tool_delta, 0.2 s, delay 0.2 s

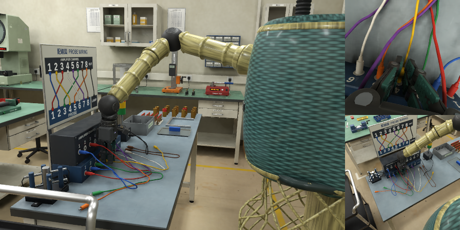R -265 449 1090, -4 100 0, -17 -1 -98, 11. Base. Camera 492, 1 22 97, 100 -3 0

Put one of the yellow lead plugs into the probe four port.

R495501501500499500489 B500500500
